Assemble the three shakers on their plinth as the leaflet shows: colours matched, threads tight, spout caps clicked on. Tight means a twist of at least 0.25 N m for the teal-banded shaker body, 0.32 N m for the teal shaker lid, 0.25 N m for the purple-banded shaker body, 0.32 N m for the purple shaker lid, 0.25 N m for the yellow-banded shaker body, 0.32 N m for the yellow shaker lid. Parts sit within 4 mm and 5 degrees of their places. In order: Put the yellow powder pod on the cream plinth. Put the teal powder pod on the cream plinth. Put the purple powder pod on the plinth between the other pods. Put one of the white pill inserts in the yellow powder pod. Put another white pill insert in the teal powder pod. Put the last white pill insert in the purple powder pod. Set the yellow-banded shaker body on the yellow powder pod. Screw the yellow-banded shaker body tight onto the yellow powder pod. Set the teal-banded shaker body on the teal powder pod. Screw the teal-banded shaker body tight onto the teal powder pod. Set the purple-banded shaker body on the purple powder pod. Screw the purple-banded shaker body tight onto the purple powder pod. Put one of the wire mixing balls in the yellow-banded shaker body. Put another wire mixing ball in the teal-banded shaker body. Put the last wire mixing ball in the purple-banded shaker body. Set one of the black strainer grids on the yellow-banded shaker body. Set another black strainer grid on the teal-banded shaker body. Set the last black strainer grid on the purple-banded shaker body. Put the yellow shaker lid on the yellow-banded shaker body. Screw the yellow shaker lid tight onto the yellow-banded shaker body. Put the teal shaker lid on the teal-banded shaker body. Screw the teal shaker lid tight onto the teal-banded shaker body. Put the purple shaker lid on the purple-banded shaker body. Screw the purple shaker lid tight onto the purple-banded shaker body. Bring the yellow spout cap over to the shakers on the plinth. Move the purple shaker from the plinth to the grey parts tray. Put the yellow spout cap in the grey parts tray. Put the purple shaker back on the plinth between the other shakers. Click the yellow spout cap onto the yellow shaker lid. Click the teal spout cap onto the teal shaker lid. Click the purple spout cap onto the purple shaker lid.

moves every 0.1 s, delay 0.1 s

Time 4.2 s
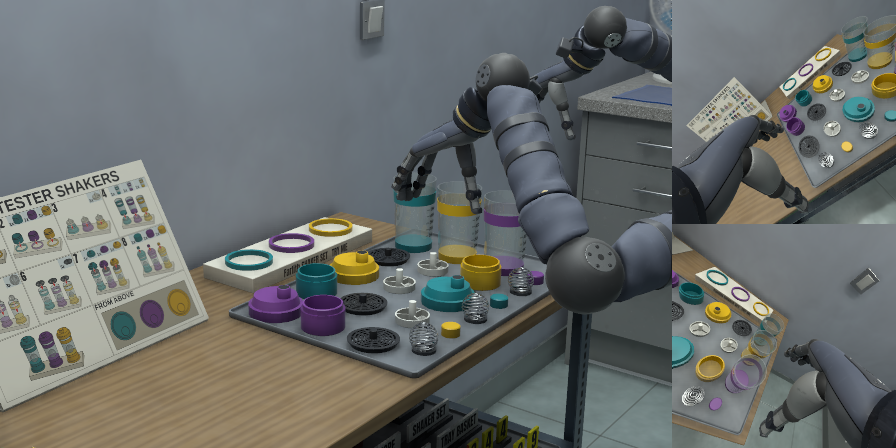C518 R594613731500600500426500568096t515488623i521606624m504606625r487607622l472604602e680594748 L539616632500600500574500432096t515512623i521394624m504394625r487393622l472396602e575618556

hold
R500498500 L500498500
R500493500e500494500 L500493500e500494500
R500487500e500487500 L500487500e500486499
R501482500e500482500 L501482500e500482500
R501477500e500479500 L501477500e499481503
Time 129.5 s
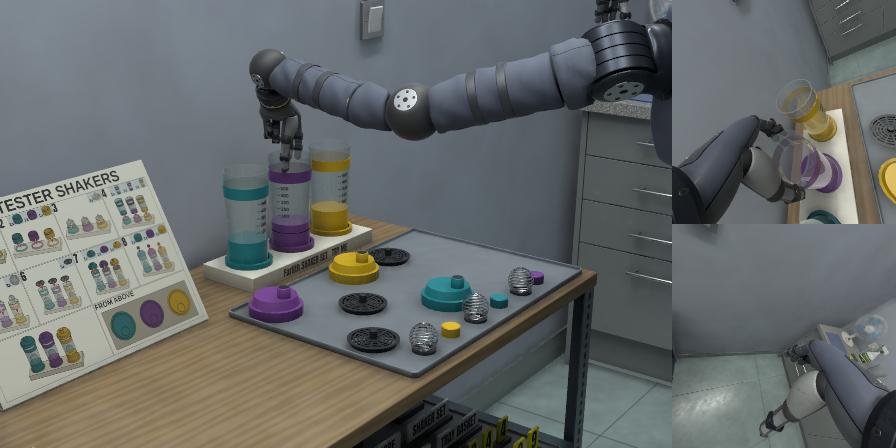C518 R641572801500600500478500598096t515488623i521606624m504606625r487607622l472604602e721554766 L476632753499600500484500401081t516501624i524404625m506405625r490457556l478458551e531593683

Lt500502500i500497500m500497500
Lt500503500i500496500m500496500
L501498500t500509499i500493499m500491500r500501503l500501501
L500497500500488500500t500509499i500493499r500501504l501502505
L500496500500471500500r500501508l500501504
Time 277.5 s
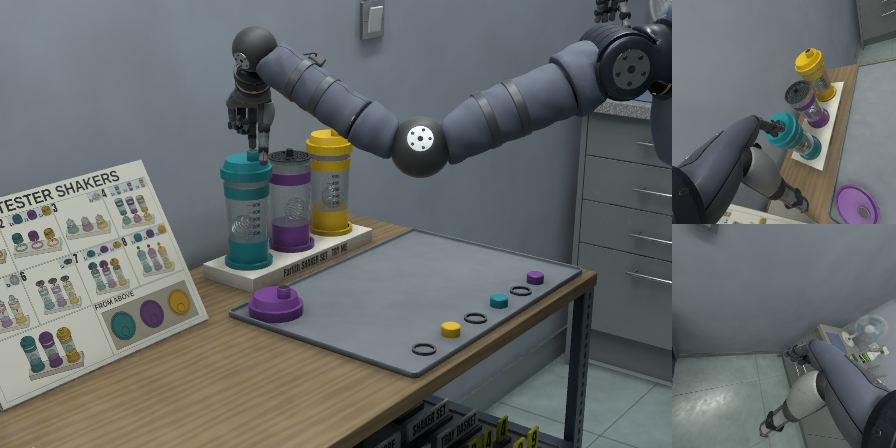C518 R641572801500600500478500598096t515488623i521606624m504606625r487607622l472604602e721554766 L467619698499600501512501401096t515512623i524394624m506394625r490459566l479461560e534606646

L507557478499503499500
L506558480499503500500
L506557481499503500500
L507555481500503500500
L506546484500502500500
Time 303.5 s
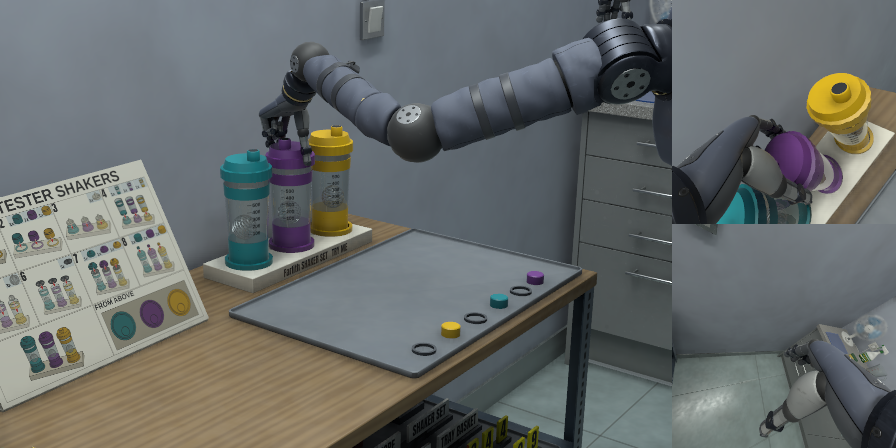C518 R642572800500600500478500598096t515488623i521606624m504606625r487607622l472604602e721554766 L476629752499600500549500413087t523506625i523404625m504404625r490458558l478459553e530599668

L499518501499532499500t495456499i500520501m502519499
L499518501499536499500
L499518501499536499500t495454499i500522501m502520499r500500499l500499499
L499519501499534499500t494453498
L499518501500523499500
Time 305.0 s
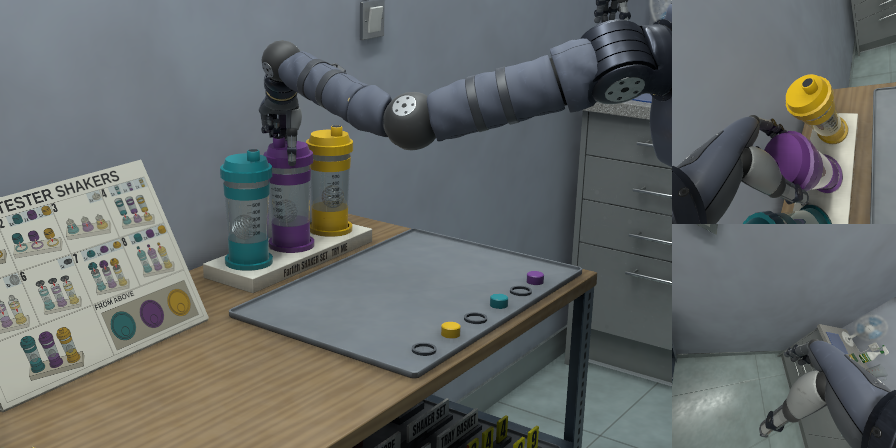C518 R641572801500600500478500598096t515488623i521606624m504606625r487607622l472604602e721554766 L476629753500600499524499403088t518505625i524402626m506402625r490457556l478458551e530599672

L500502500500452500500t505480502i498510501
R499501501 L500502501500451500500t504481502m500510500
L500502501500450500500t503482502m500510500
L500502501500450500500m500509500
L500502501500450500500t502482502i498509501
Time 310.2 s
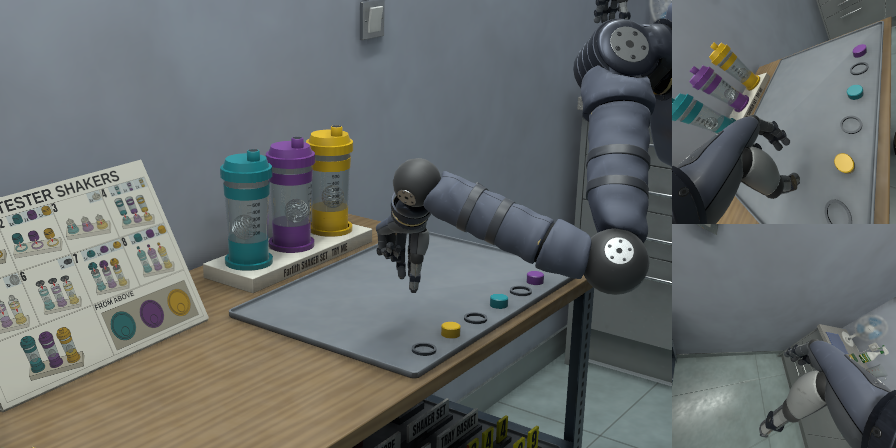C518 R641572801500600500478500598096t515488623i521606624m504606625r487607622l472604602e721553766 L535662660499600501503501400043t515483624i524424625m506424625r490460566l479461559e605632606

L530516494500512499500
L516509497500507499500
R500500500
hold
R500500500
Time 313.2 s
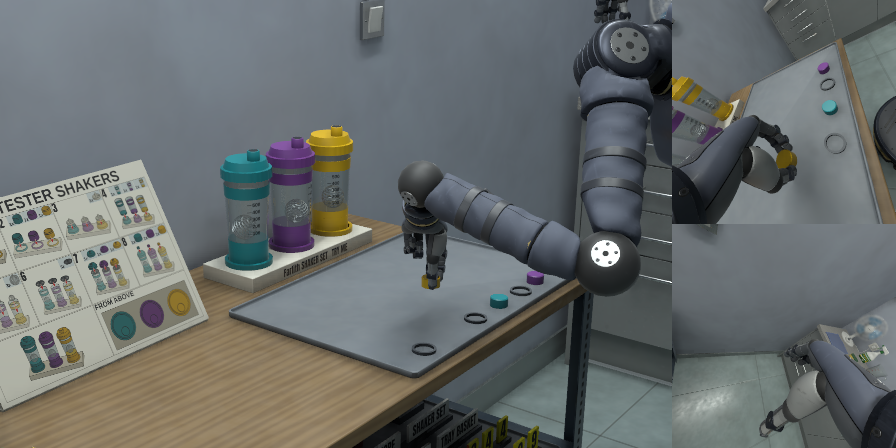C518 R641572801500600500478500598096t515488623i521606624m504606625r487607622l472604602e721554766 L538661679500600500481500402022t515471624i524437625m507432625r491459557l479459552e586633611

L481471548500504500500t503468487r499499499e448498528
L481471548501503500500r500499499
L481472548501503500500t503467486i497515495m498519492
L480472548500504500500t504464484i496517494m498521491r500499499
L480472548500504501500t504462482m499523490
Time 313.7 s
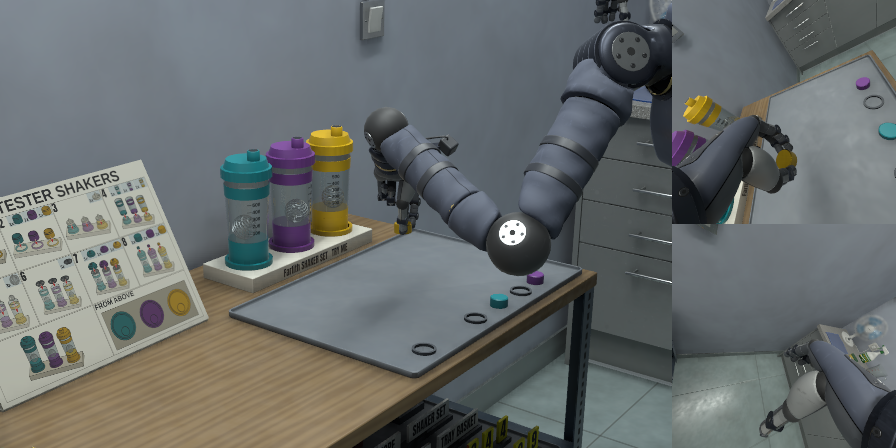C518 R641572801500600500478500598096t515488623i521606624m504606625r487607622l472604602e721554766 L527645706501600500474500403021t515471624i524437625m506432625r490458556l478458551e558628629

L481471548501504501500i497518493
L481471548501504500500e464478542
L481472548501503500500e469477545
L481472548501503500500e472473544
L481473547501504500500t507461482i496516494m497523489e475469543
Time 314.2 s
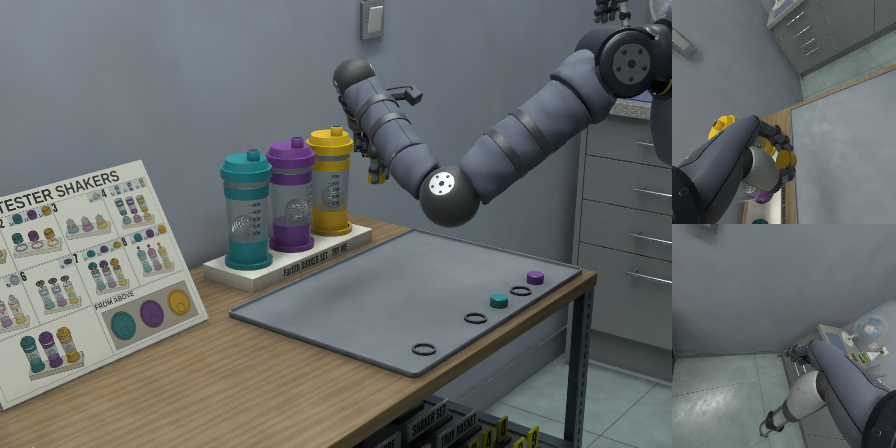C518 R641572801500600500478500598096t515488623i521606624m504606625r487607622l472604602e721553766 L516630732500600499468499405021t513471624i525438625m509432625r490457556l478458551e538614652

L482473545501504501500e481470544
L483474544502503501500
L483476544502503500500
L483477544501504500500
L483478546501504501500t508461481
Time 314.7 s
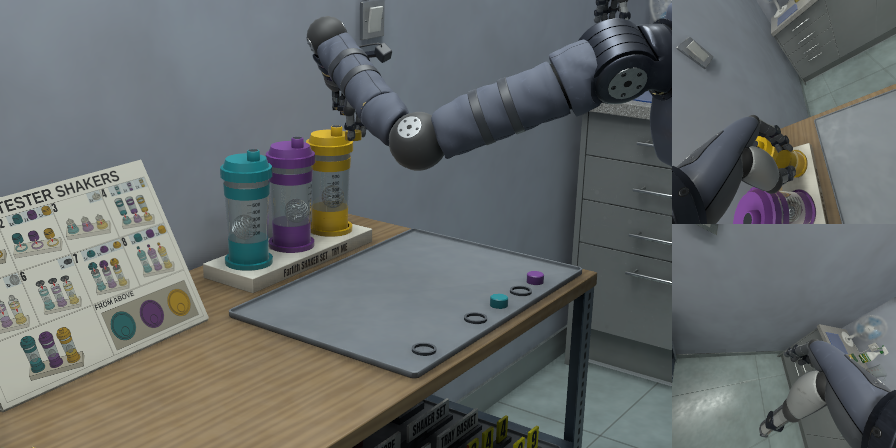C518 R641572801500600500478500598096t515488623i521606624m504606625r487607622l472604602e721553766 L505615758501600499461500408021t514471624i524438625m508432625r490457556l478458551e532599679

L484480546501504501500
L489485536
L494490524501502501500
L498496512
Lt506465484i497515494m497522490
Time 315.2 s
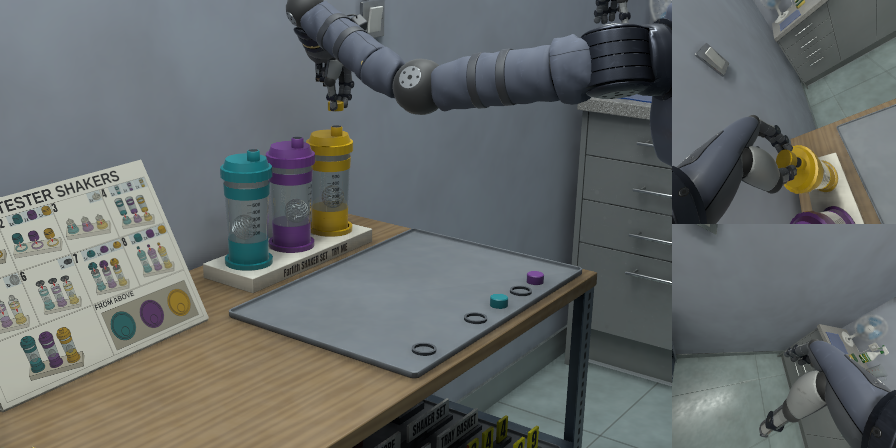C518 R641572801500600500478500598096t515488623i521606624m504606625r487607622l472604602e721553766 L499608774501600500458500409021t516471624i524437625m508432625r490457556l478458551e535584699

Lt505473489i498511496m497518492l500500499
Li498512496
Lt502473490
Lt500473490
hold
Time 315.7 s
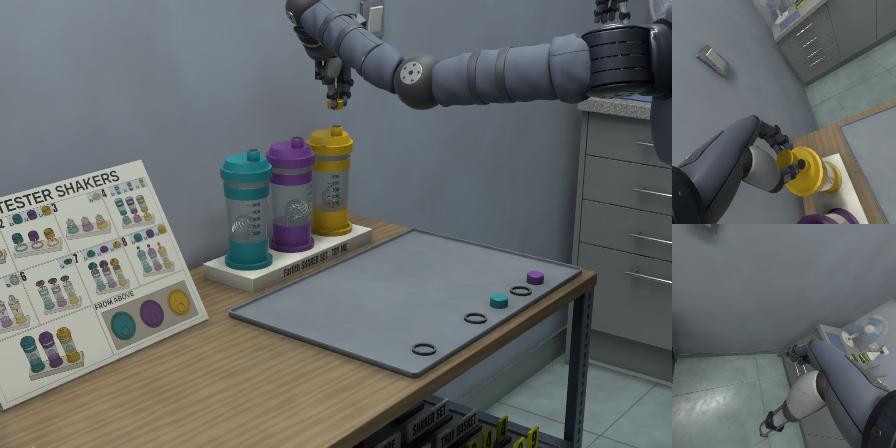C518 R641572801500600500478500598096t515488623i521606624m504606625r487607622l472604602e721554766 L499608774500600500457500410021t519471624i524436625m505434625r490457556l478458550e535585699

L501500500t499472490m500516494l500500501
hold
hold
L501500500
L502504498503500501500
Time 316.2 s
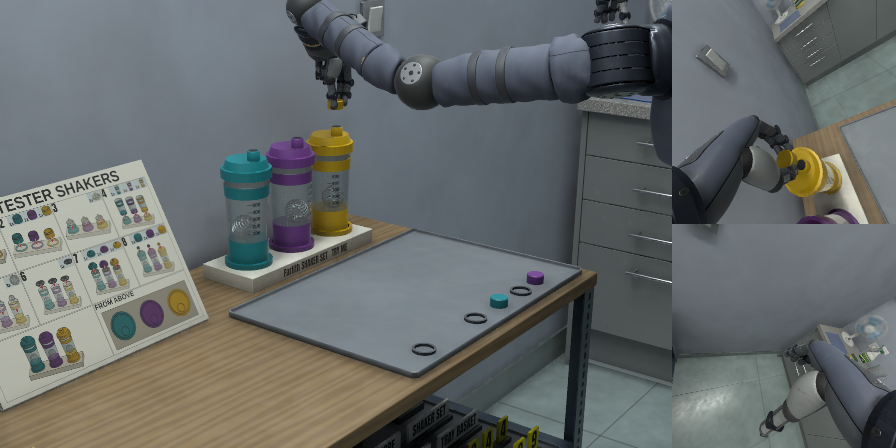C518 R641572801500600500478500598096t515488623i521606624m504606625r487607622l472604602e721554766 L499608774500600500457500410021t518471624i524437625m505433625r490457556l478458551e535585699

L502508495507500501500t499472489m500516493
L501512493511500501500t500470488m500517492
L500514493512500501500t500470488
L501514494510500501500t501468487i498514495m500518492
L501511496507500501500
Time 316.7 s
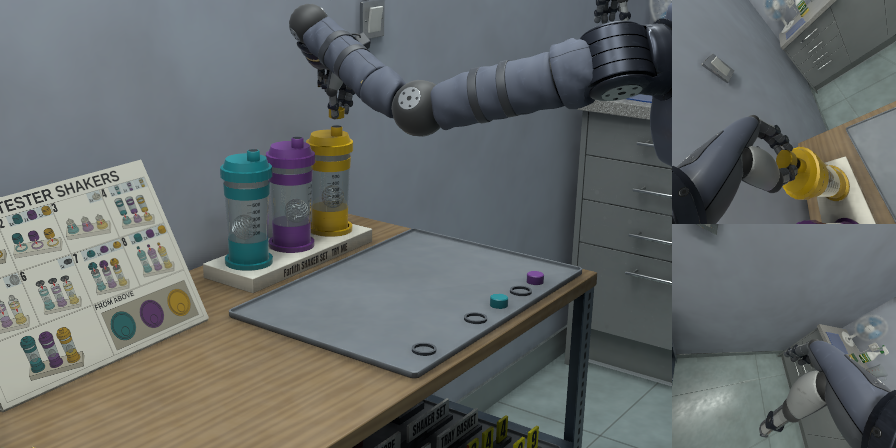C518 R641572801500600500478500598096t515488623i521606624m504606625r487607622l472604602e721553766 L500614772498599516457513411021t517471624i524437625m505433625r490457556l478458551e534598687

L501508499
L501504501501499500500
L500502503500493498500
L499501505500485497500
L500500505501480496500e499508487
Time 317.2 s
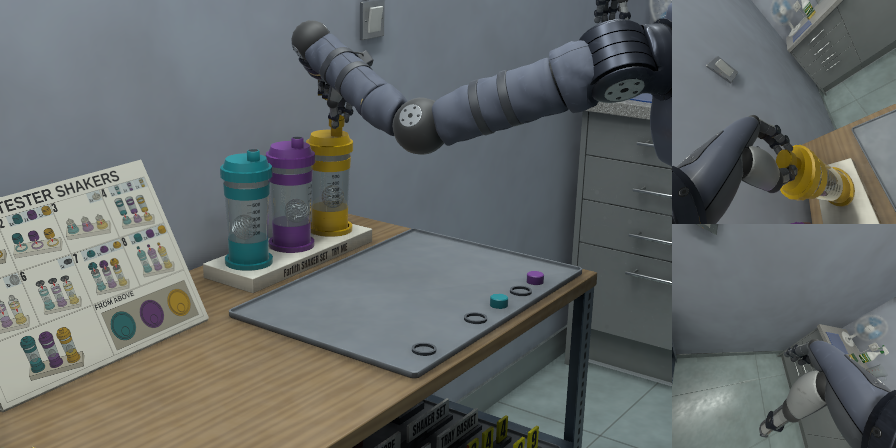C518 R641572801500600500478500598096t515488623i521606624m504606625r487607622l472604602e721554766 L500617773497598520464518408020t516471624i525438625m505433625r490457556l478458551e534602684

L500501504500478495500t500469487i497512496m501519492
L500502504495478495500
L500502505490477496500t501467486i497513495m500520491
L500503506487477496500t503463483i497515494m499522489
L500504505488477497500t505462482i497516494m499523488
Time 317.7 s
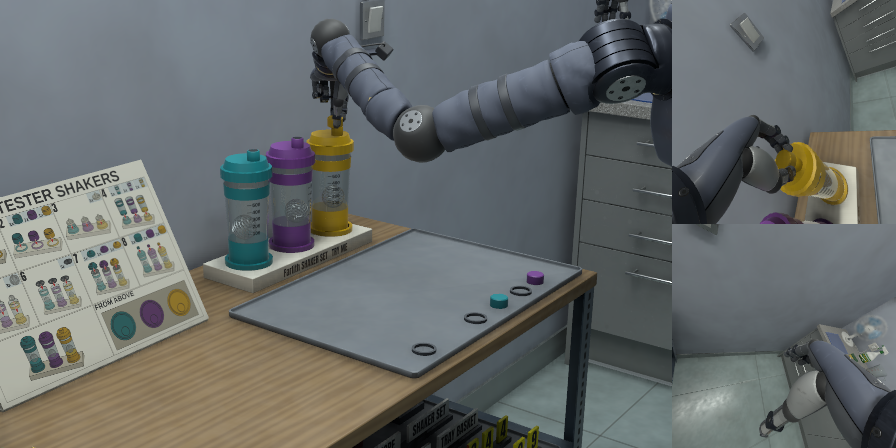C518 R641572800500600500478500598096t515488623i521606624m504606625r487607622l472604602e721553766 L500617774498600509506510401020t513471624i524438625m506432625r490457556l478458551e534602683

L500504502492477498500t506462482
L500504499497479499500m499524488
L500504498500488500500
L500504499500496500500
L500503500
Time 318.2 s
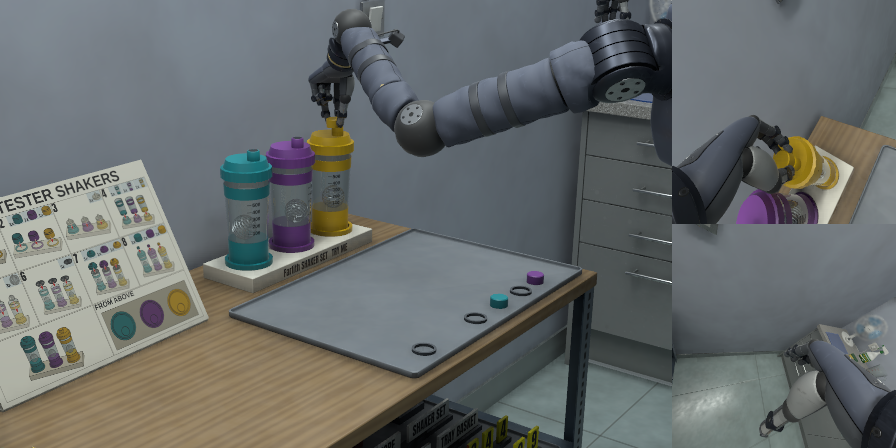C518 R641572800500600500478500598096t515488623i521606624m504606625r487607622l472604602e721554766 L500617774499600501538501408018t513470624i523440624m500433625r490457556l478458551e535602684

hold
hold
L500499500t504464483m505524488
L500496500
L500491500t502467485i498513495m507523489l501500500
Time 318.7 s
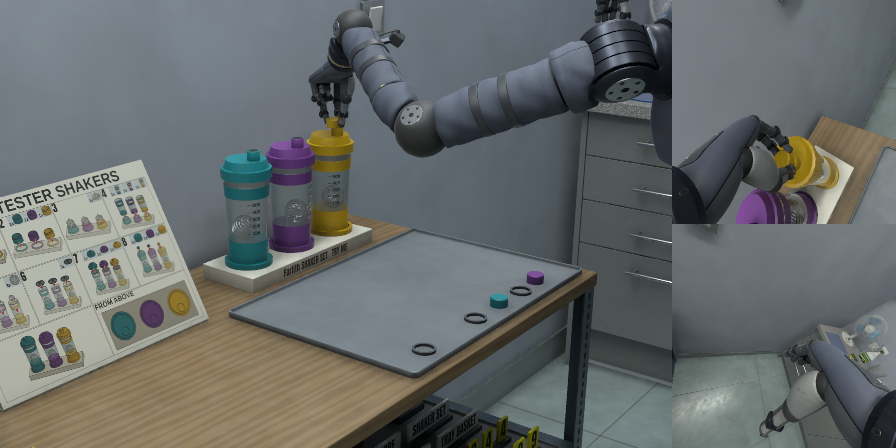C518 R641572801500600500478500598096t515488623i521606624m504606625r487607622l472604602e721554766 L500617775500600500539500408017t516469623i523440624m498434624r490457556l478458551e535601685

L501487500t499475490i498509497m508520491
L501483500t498476491m506520491
L500483499t501475491i498508497m500520491
L500486499t506474491i498505498
L500490500
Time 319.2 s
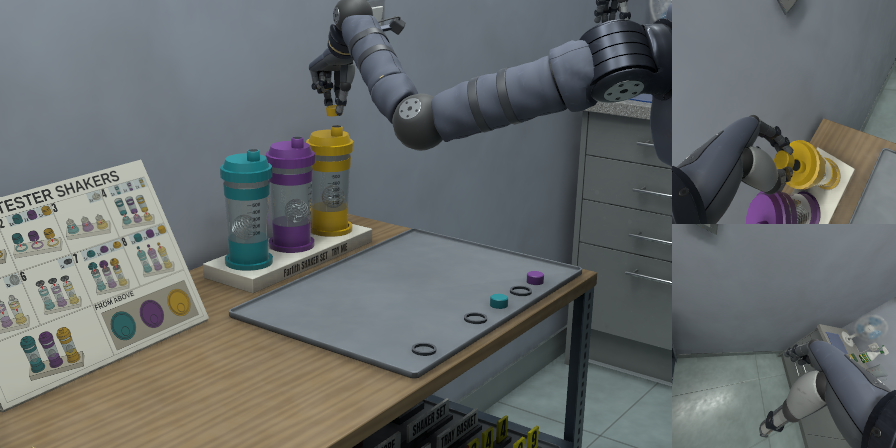C518 R641572801500600500478500598096t515488623i521606624m504606625r487607622l472604602e721553766 L500610775500600500538500408018t508470623i523443623m507431625r490457556l478458551e534598687

Lt510473490
L500498500
hold
hold
Lt509474490
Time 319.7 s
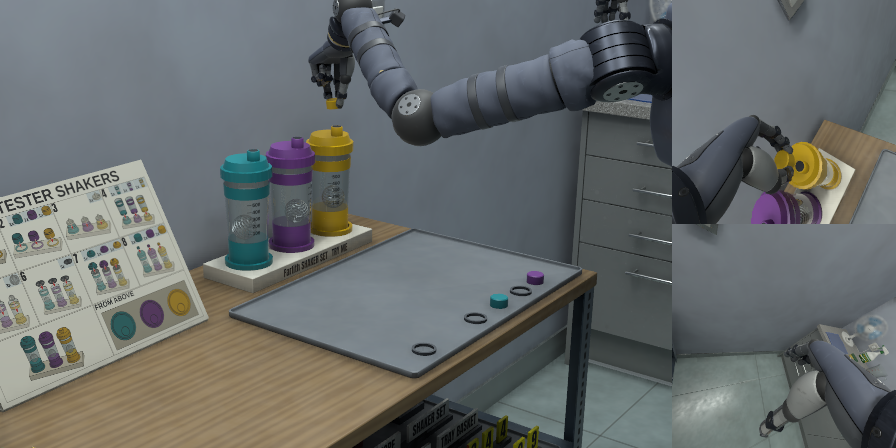C518 R641572801500600500478500598096t515488623i521606624m504606625r487607622l472604602e721553766 L500608775500600500538500408019t511470623i524441624m507431625r490457556l478458551e534597687

hold
hold
L499500499
Lt502474490i499508497
hold
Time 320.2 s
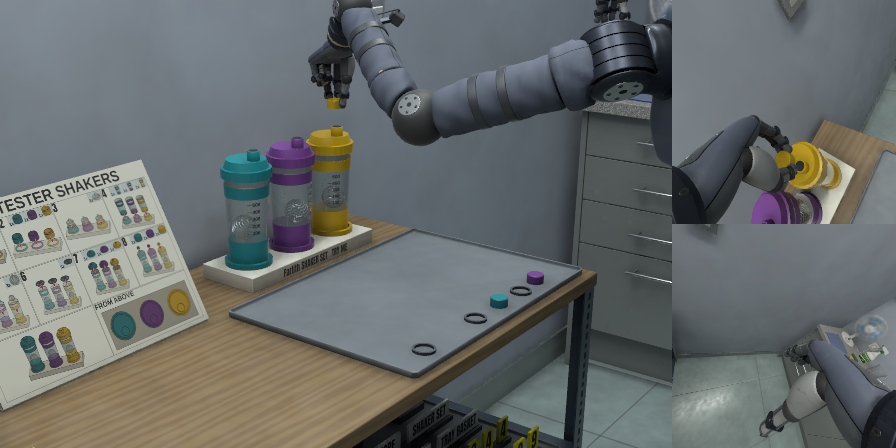C518 R641572801500600500478500598096t515488623i521606624m504606625r487607622l472604602e721554766 L500608774500600500538500408019t518470624i523439624m507433624r490457556l478458551e534597687

hold
L501500500500505500500
L500500500500511500500
L500500500500519500500
L500500499500526500500t500474490
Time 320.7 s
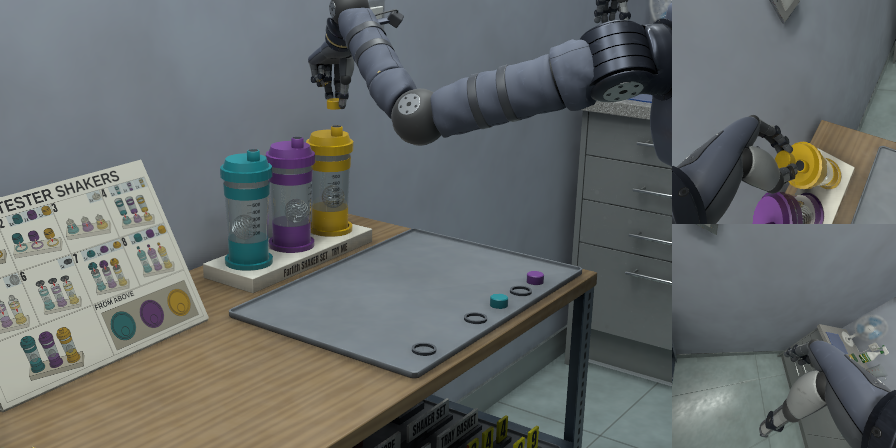C518 R641572801500600500478500598096t515488623i521606624m504606625r487607622l472604602e721554766 L500608774500600500527500404019t518470624i524440624m507433624r490457556l478458551e534596688

L499499499500529499500t500472489i498509497m498519491
L499500500500529499500t501468486i498511496m498521490
L500500500500529500500t502465484i498512495m498523489
L500500500500528501500t502463483i498513495m499524488
L500499500500521500500t502464483
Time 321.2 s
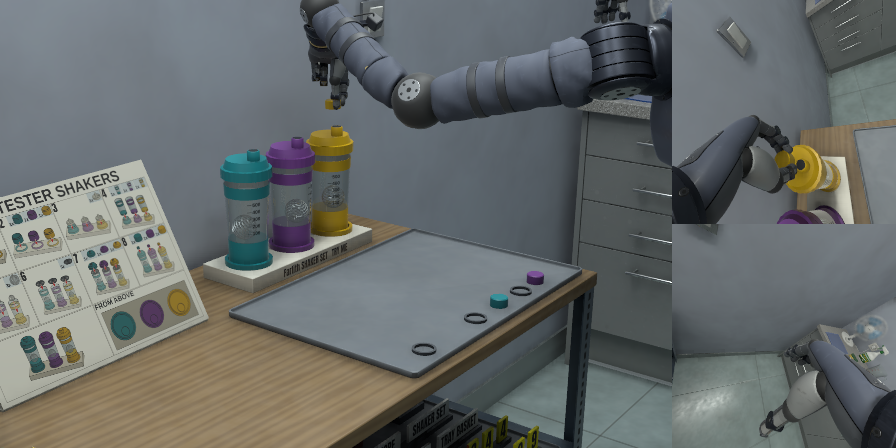C518 R641572801500600500478500598096t515488623i521606624m504606625r487607622l472604602e721554766 L499608774500600500474500403017t517469623i523440624m506433624r490457556l478458551e535588696

L501500500500514500500
Lt503478488i498512496m497509498
L500500499500502500500i498513495
Lt499512505i501494502m498492506r500503510l501503509
L500499500t500496500i500502500m499500502r500503508l501503507
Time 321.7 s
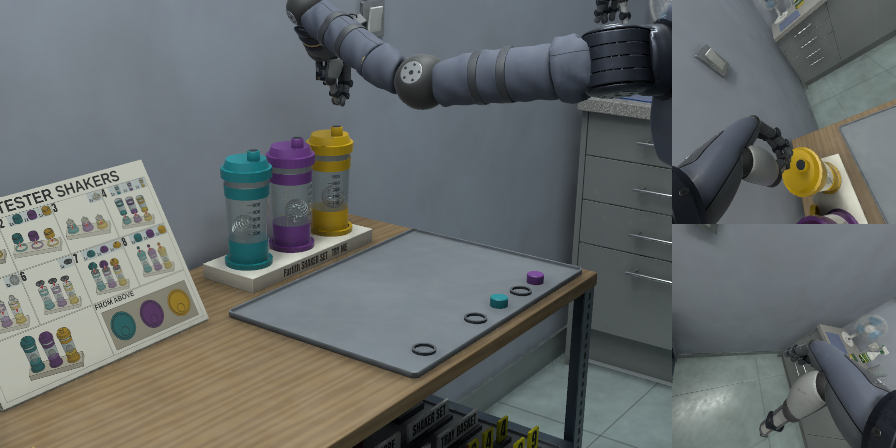C518 R641572801500600500478500598096t515488623i521606624m504606625r487607622l472604602e721554766 L499608774500600500457500410000t516453619i523446623m507448620r490457556l478458551e535584699

Lt499511505i501496502m500495504r500501505l500501504
L500500500r500500502l500500502
L497501496500497500500r500500502
L492501492500492500500
L484503485500485500500r500500502
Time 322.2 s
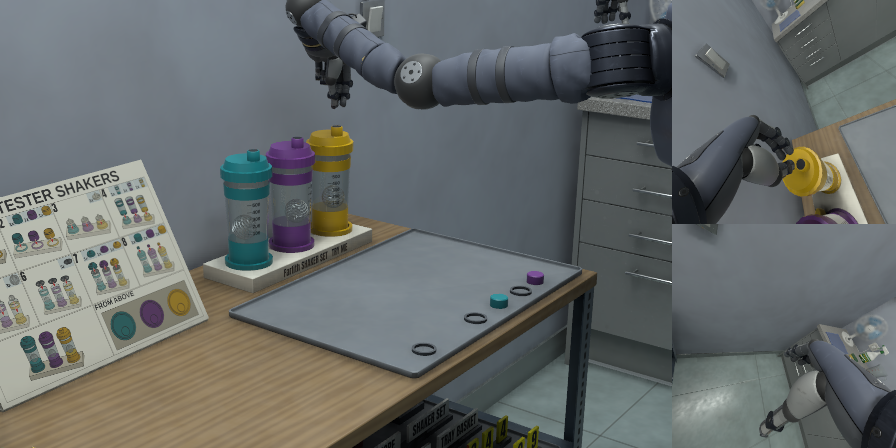C518 R641572801500600500478500598096t515488623i521606624m504606625r487607622l472604602e721554766 L498608773500600500462500408007t515464624i524442625m507442625r490460565l479461559e535586697

L476505478500478500500t500502500i500499500m500498500r500500501
L473506474500475500500t500510500i500490500m500490500
L472506473500474501500t500518500i500482500m500482500
L472507474500474501500t500524500i500476500m500477500
L474508475501475500500t500527500i500474500m500474500
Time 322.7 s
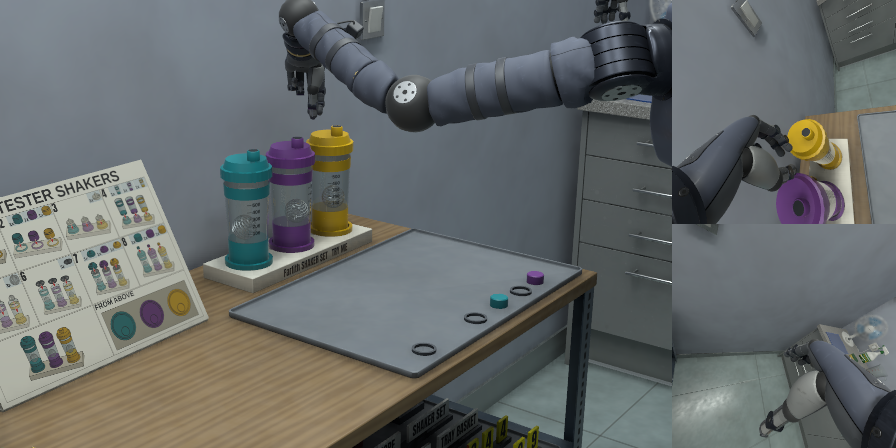C518 R641572801500600500478500598096t515488623i521606624m504606625r487607622l472604602e721554766 L485611761500600500502500400033t515477625i524428625m507429625r490460566l479461559e530593680

L479507480501479500500t500527500i500474500m500474500
L485506487500486500500t500523498i500481499m500477500
L492504493499493500500i500490499
L497501497499497500500i500494499
hold
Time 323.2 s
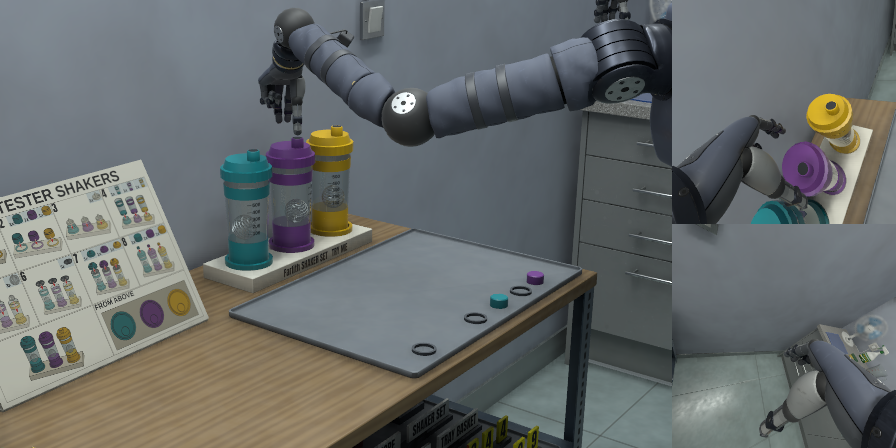C518 R641572801500600500478500598096t515488623i521606624m504606625r487607622l472604602e721554766 L476614753500600500530500405096t515511623i524397625m507394626r490460566l479461559e529594673

hold
L501500500
hold
hold
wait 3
L500508500
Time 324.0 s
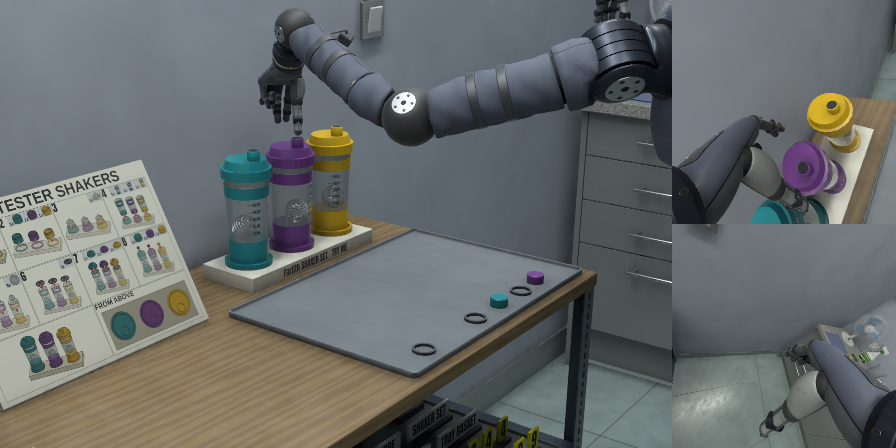C518 R641572801500600500478500598096t515488623i521606624m504606625r487607622l472604602e721554766 L476614753500600500530500405096t515512623i524394624m507394625r490460566l479461559e529594673

L500518500
L500526500
L500528500501500501500
L500523499
L501515499500500500500
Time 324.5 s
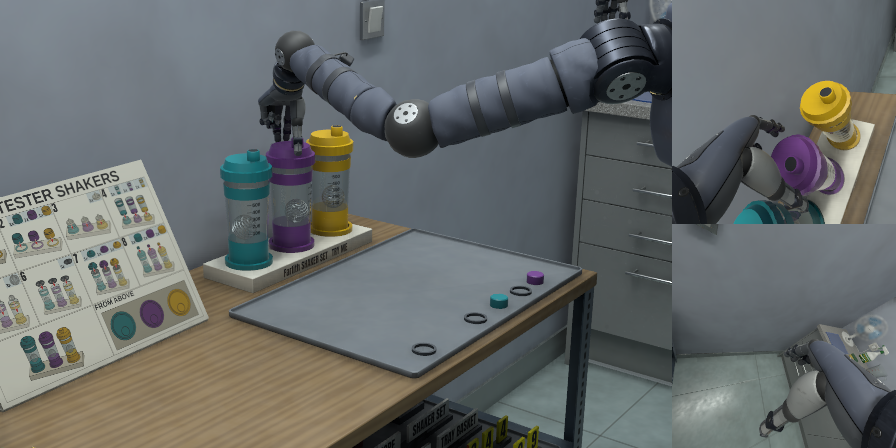C518 R641572801500600500478500598096t515488623i521606624m504606625r487607622l472604602e721554766 L476627753500600501530501405096t515512623i524394624m507394625r490460566l479461559e530599671

L501509500
L500506500
L500503500
L500502500t500491501i500507501m500504500
Lt500490501i500508501m500511500
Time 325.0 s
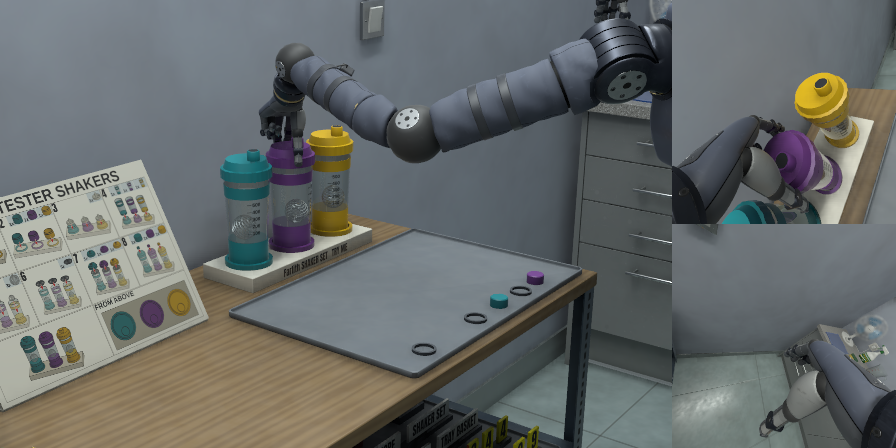C518 R641572801500600500478500598096t515488623i521606624m504606625r487607622l472604602e721554766 L476630753500600500530500405095t515508624i524398625m507396625r490460566l479461559e531601671

Li500507501
Lt500499501i500501501m500505500
Lt500492501i499505501m500501500
Lt500481502i499509501m500505500r500500498l500500498
Lt500472501i499513501m500509500r500500497l501500497
Lt501473501i499513502m500511500r500500497
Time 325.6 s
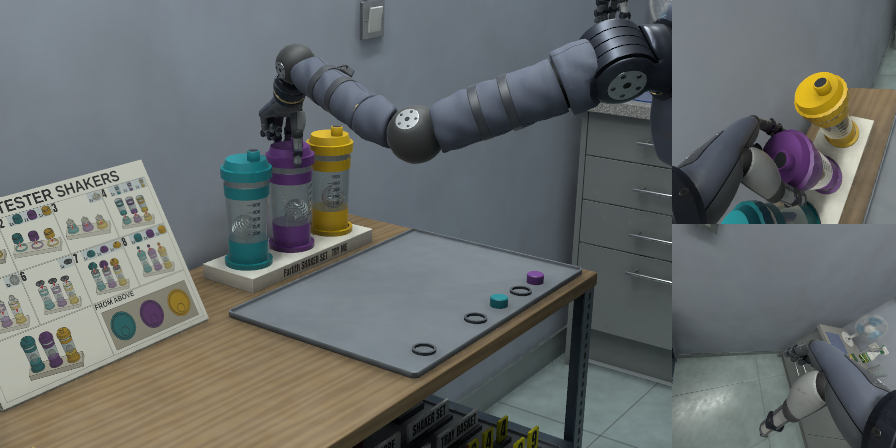C518 R641572801500600500478500598096t515488623i521606624m504606625r487607622l472604602e721554766 L476630753500600500530500405089t515504624i524400625m507400625r490460564l479461558e531601671

Li499514502r500500497l501499497
Lt501475501m500512500r500500497
Lr500500497l500500498
Lr500500497l500500498
hold
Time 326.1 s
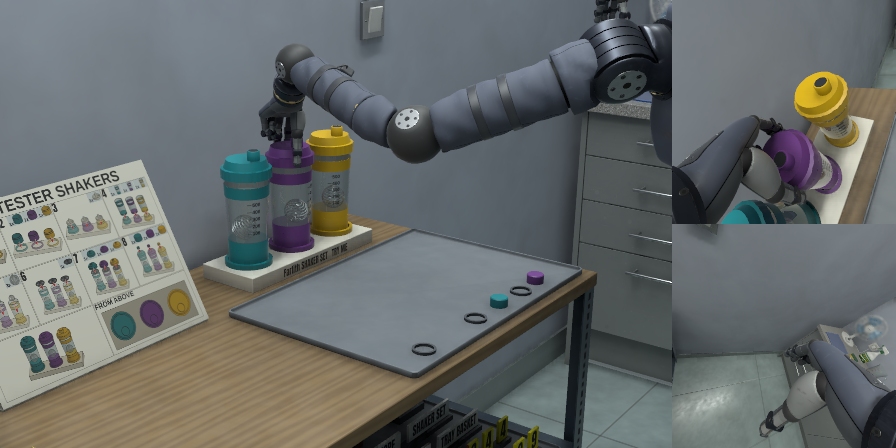C518 R641572801500600500478500598096t515488623i521606624m504606625r487607622l472604602e721554766 L476630753500600500530500405089t515504624i524400625m507400625r490460559l479460554e531601671

Lr500499497l500499498
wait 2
Lr500499499l500499499
L500499501
hold
Lr499499499
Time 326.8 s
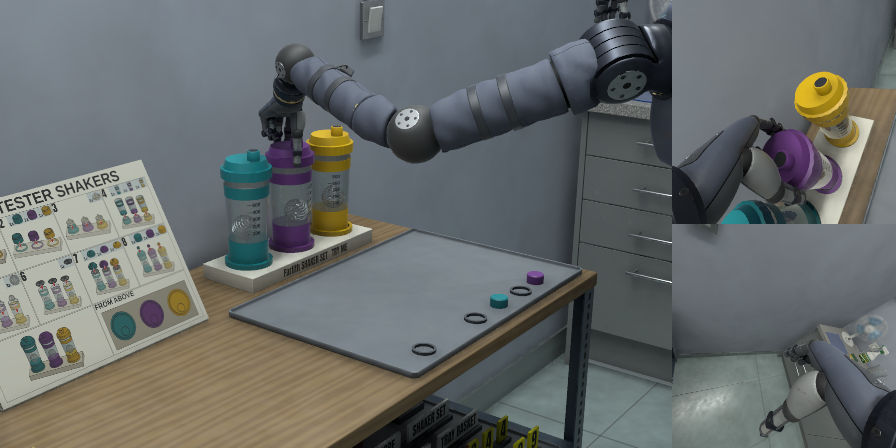C518 R641572801500600500478500598096t515488623i521606624m504606625r487607622l472604602e721554766 L476630753500600500530500405089t515504624i524400625m507400625r490458556l478458551e531600671

L501499500
L501498500
L500497500
L500494500
L500492500
L501490500
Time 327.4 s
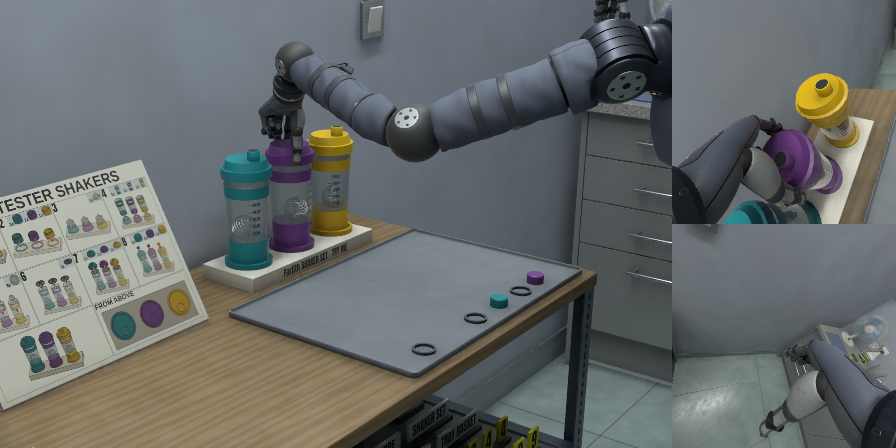C518 R641572801500600500478500598096t515488623i521606624m504606625r487607622l472604602e721554766 L476628753500600500530500405089t515504624i524400625m507400625r490458556l478458551e531600671

L501488500
L500488500
L500490500
L501494499
hold
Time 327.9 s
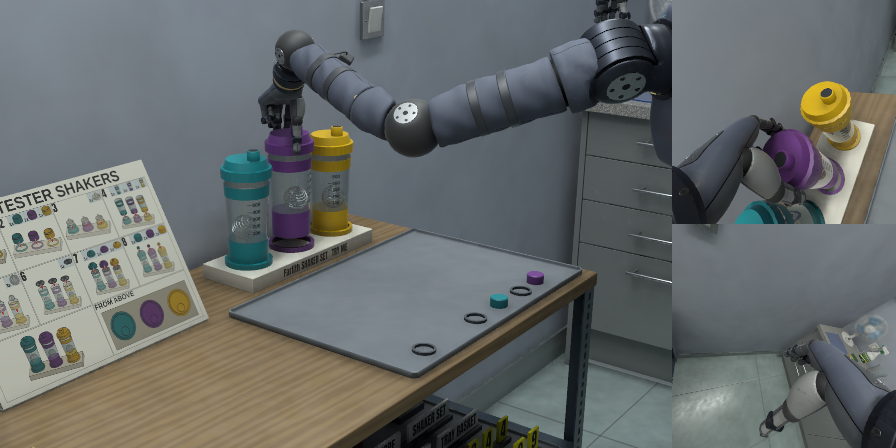C518 R641572801500600500478500598096t515488623i521606624m504606625r487607622l472604602e721554766 L476623753500600500530500405089t515504624i524400625m507400625r490458556l478458551e530598672

hold
hold
hold
hold
L507499495
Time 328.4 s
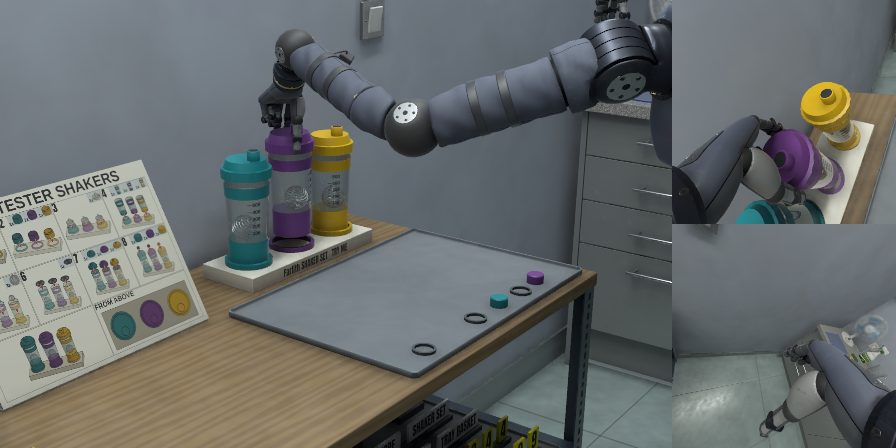C518 R641572801500600500478500598096t515488623i521606624m504606625r487607622l472604602e721554766 L476623753500600500530500405089t515504624i524400625m507400625r490458556l478458551e530598671

L514499489
L520498483
L526497479
L531498476
L533498475
